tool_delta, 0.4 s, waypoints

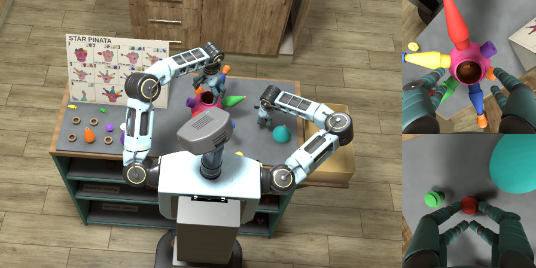R 338 1664 1117, 5 97 22, -17 23 -96, 25, tips 19 -19 130, 19 22 132, -19 8 127, -19 -8 127. L 90 1491 1117, 0 100 0, -73 0 68, 83, tips 19 50 131, 19 -50 131, -19 -50 131, -19 50 131. Base. Camera 2566, 3 85 52, 100 -4 0

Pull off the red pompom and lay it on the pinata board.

R500500499500500500523t500487501i500510500m500524504r500477504 L497500524500499501501t500500500i500500500m500500500r500500500 B500500500
